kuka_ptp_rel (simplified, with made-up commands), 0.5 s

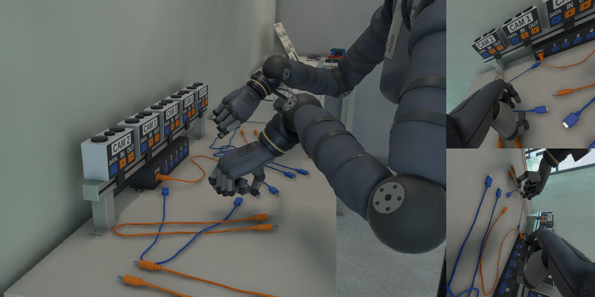R joints 29 39 -51 122 35 -53 -39, 492 -64 90, 66 -2 -75, 3 100 0, 12, tips 18 28 106, 17 66 108, 7 43 74, -10 40 66, -21 39 59. L joints 12 44 -49 134 -1 -86 82, 405 164 32, 11 -15 -98, -95 -31 -5, 8, tips 18 -31 106, 18 -64 108, 6 -44 74, -10 -40 66, -21 -39 60. Torso joints 725. Base. Camera 237 956 397, 23 -92 -31, -97 -24 1

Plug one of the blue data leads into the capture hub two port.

R: PTP_REL {A1 0.05, A2 -0.01, A3 0.01, A4 0.04, A5 0.03, A6 -0.08, A7 0.02}
R: GRIP(11.4)
L: PTP_REL {A1 10.78, A2 -7.44, A3 3.95, A4 -7.42, A5 4.93, A6 -9.99, A7 0.11}
